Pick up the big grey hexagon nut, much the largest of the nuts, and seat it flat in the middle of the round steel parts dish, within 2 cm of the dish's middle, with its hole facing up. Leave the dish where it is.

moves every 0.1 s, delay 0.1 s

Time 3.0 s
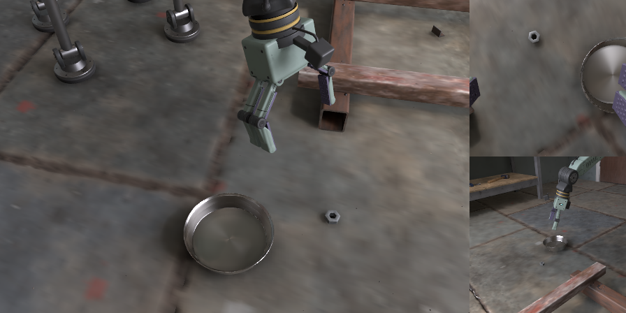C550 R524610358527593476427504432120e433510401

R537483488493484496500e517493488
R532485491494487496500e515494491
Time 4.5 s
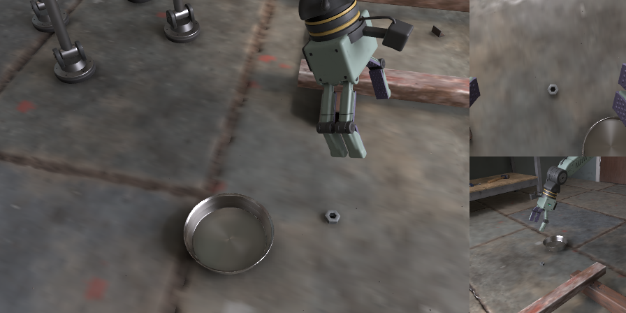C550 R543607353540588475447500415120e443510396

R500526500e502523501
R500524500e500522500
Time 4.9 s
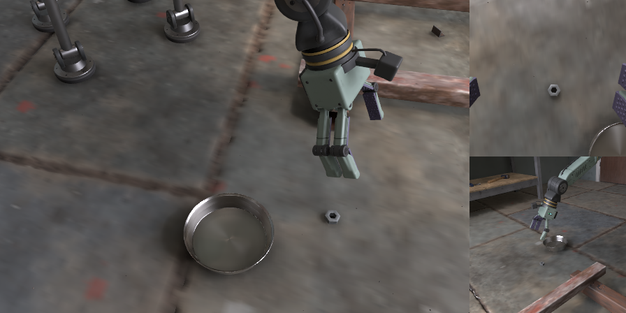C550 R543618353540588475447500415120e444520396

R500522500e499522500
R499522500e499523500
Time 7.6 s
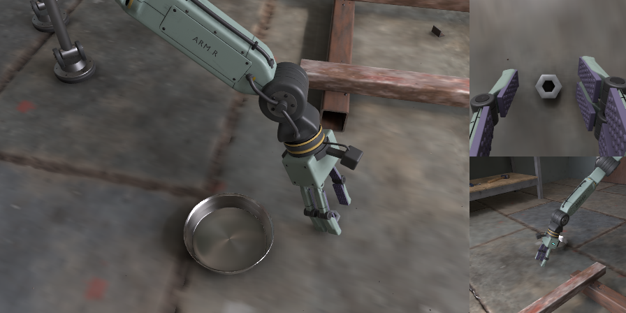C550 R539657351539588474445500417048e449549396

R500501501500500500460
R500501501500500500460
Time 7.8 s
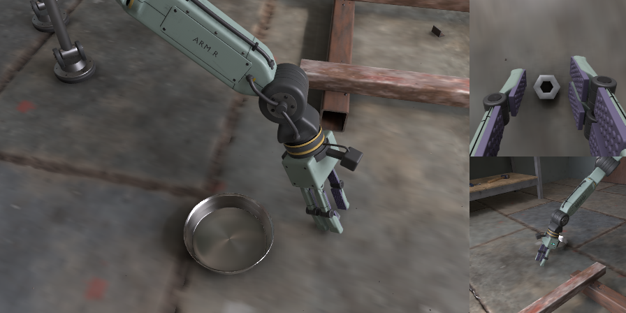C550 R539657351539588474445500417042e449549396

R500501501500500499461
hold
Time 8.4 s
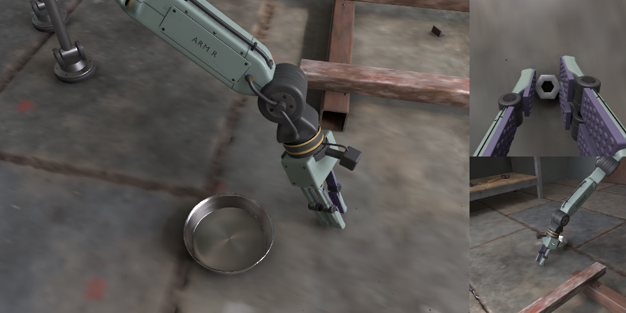C550 R539657351540588474445500417022e448549396

hold
hold
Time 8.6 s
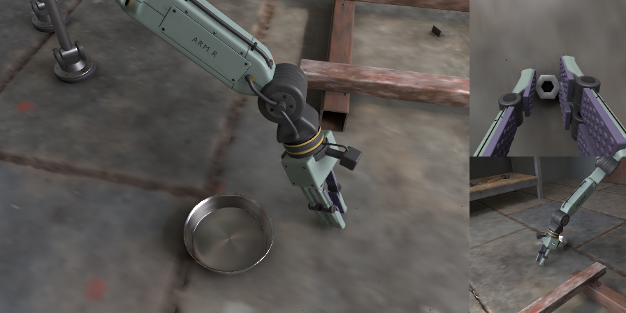C550 R539657351540588474445500417022e448549396

R499492500
R498481500
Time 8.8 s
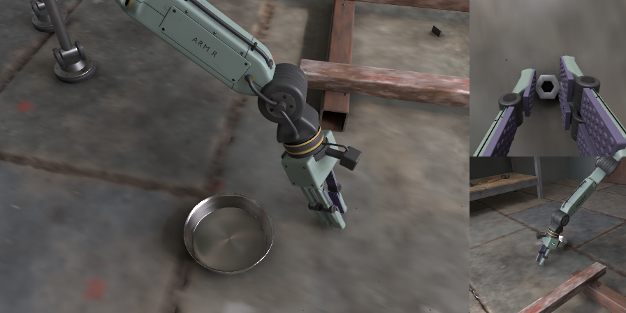C550 R539657351540588474445500417022e448549396

R495467498500502500500e475495495
R489459497500504501500e468495497
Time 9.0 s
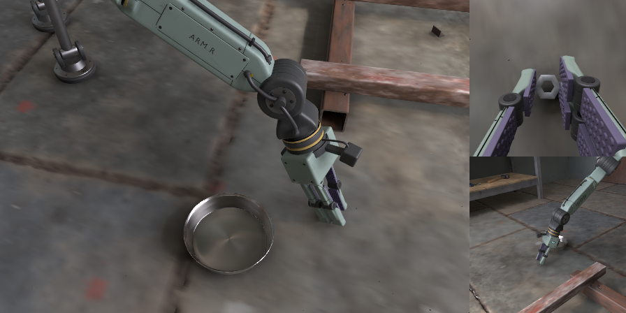C550 R539652351540588474445500417022e442548395

R476462493500507500500
R463472490501509500500
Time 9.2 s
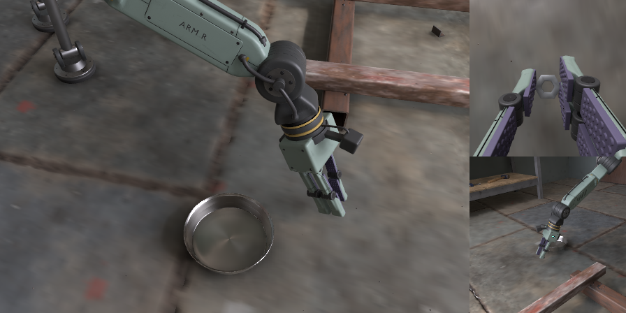C550 R537645351539588473442500418022e439548395

R453485488501511500500
R449494487500511500500
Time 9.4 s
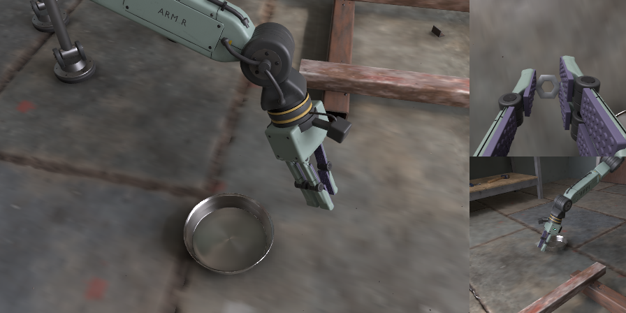C550 R530639349537588470437500422022e430547396

R447501487500511500500e464502517
R447503486500511501500e467501517
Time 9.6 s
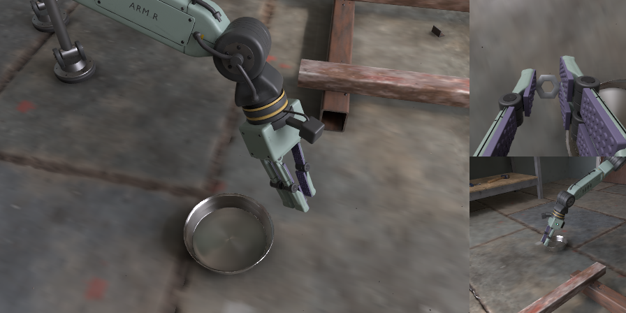C550 R519637346535588468431501427022e421547398

R450508487500510501500e473500515
R453512488500508501500e477499512
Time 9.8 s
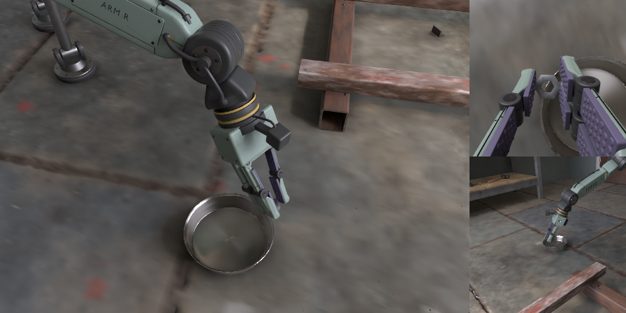C550 R506638343531588464425500434022e412547403

R466513492e485499508
R476512494500502500500e491499505
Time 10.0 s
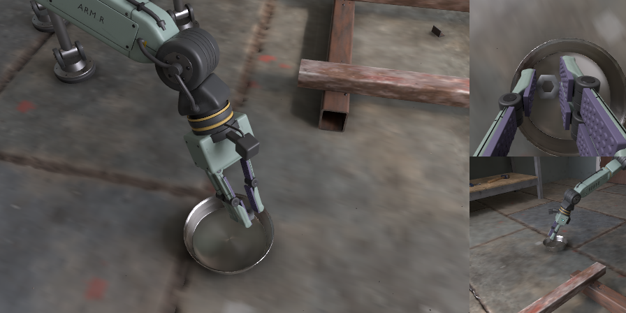C550 R499640341530588463422500437022e410547404

R488508497
hold
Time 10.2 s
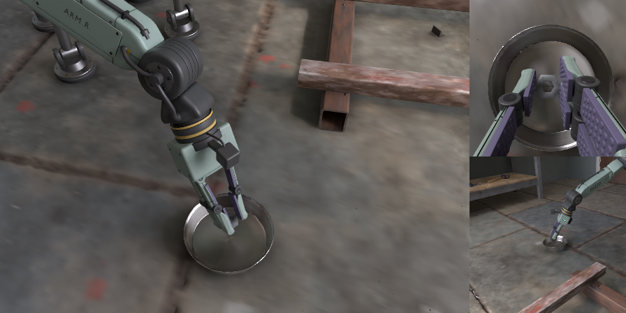C550 R493642340529588463421500438022e407547406

hold
hold
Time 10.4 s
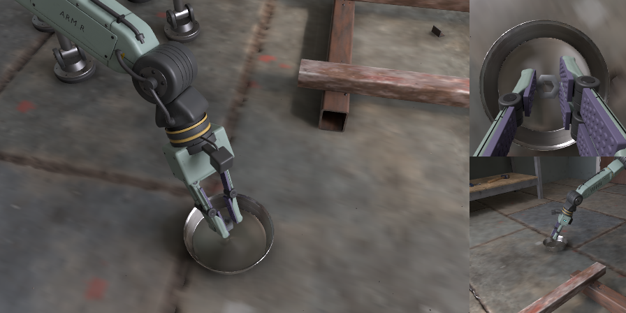C550 R492643340529588463421500439022e407547406

R501508500
R503516500
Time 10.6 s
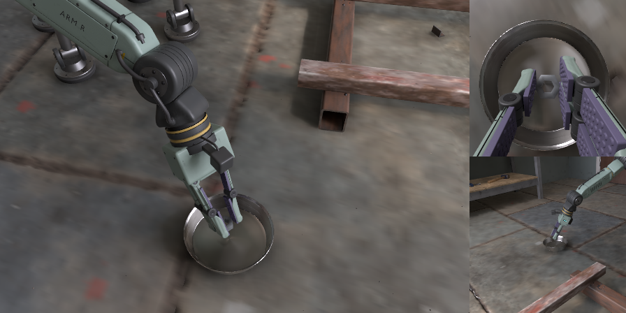C550 R492643340529588463421500439022e407547406

R503520501
R502518501
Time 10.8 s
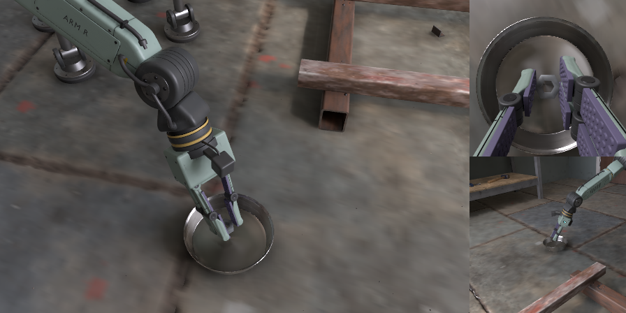C550 R493647340529588463421500439022e409548406

R501516501
R501511500
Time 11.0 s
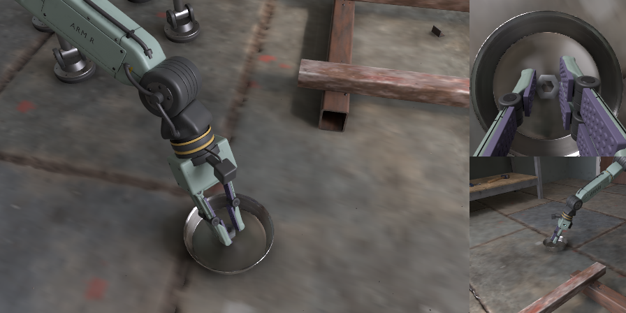C550 R493650340529588463421500439022e412549406

R501506500
hold
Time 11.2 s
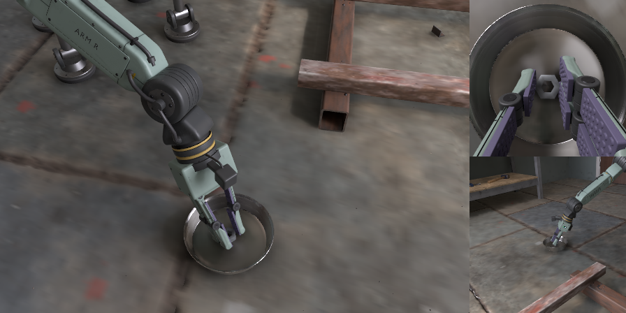C550 R494653340529588463421500439022e413550406

hold
hold
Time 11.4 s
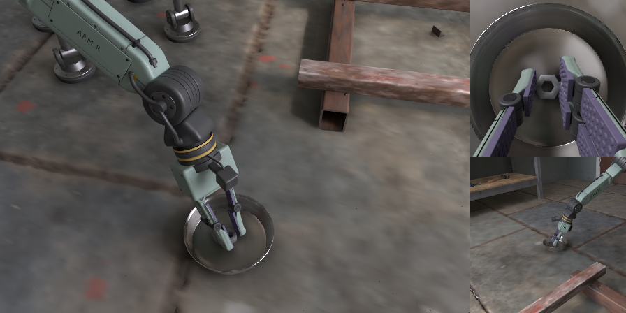C550 R494653340529588462421500439022e413550406

R499500500500500500513
hold
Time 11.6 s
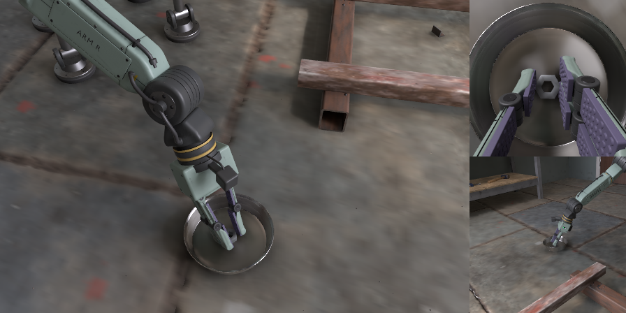C550 R494653340529588463421500439022e413550406

hold
hold
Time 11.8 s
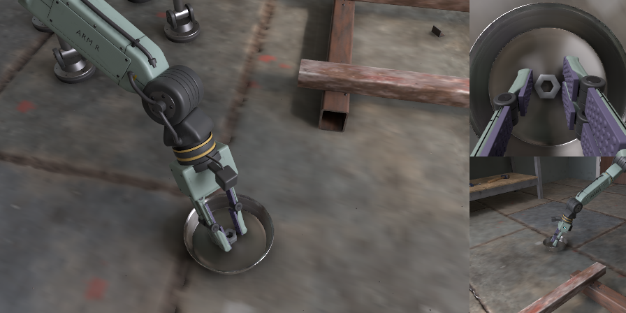C550 R493653340529588462421500439036e413550406

R500499500500500500510
R500491501
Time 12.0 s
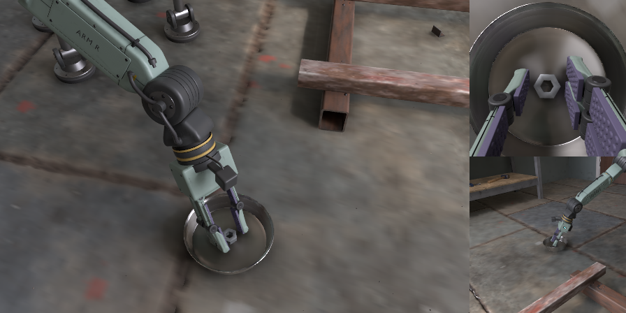C550 R493653340529588462421500439036e413550406

R499481501500500500517
R497468504e480492502
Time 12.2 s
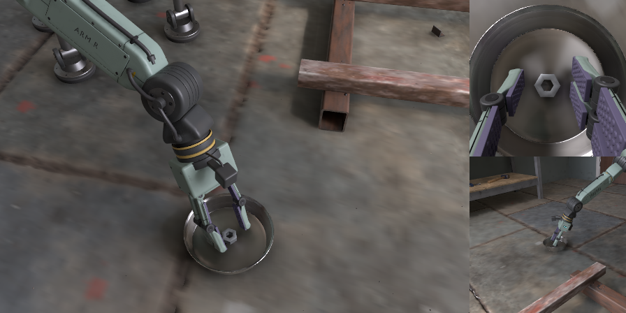C550 R493651340529588462421500439048e412549406

R494459508500500500514e473489504
R490455513e469486507
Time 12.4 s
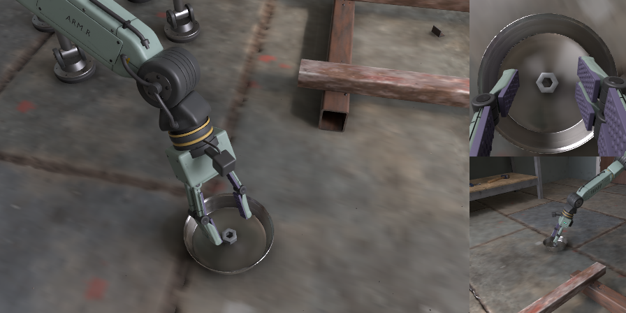C550 R493644341529588462421500439057e409548406

R488457515501500500516e469484507
R489467514
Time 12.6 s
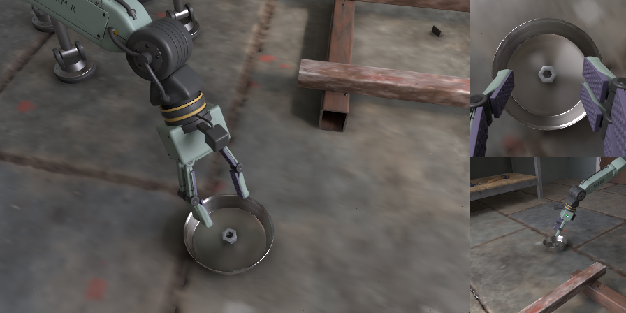C550 R490634344529588462421500439066e402545408

R492477511
R496488506
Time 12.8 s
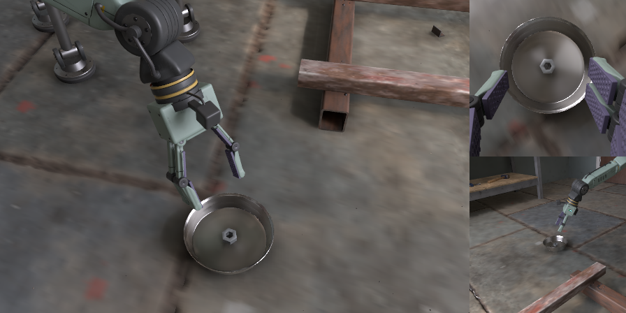C550 R488627347529588463421500439075e395541410

hold
hold
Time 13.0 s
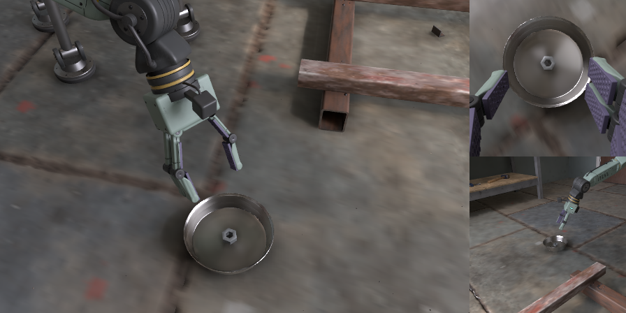C550 R488626348529588463421500439075e394541410

hold
hold
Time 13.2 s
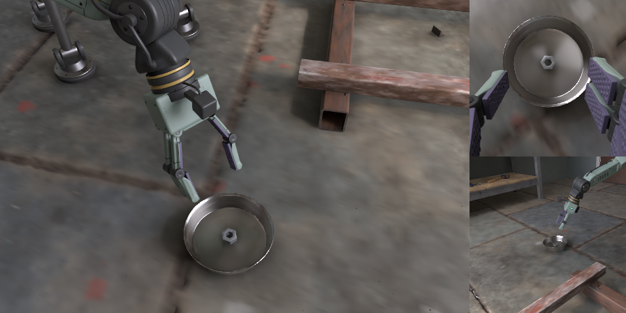C550 R488626348529588463421500439075e394541410

hold
hold
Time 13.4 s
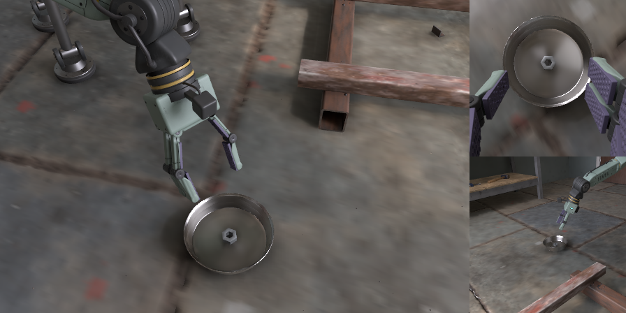C550 R488626348529588463421500439075e394541410

hold
hold
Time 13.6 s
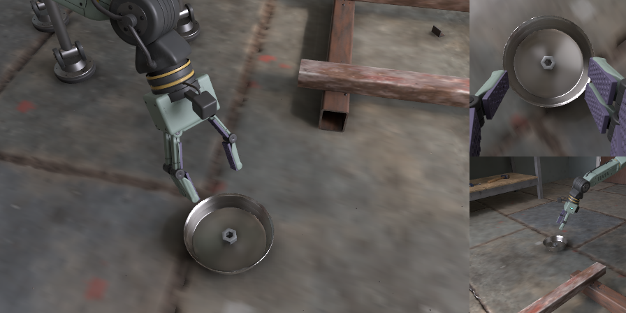C550 R488626348529588463421500439075e394541410

hold
hold
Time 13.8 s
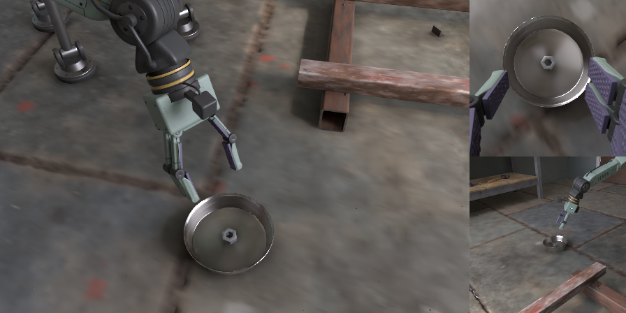C550 R488626348529588463421500439075e394541410

done
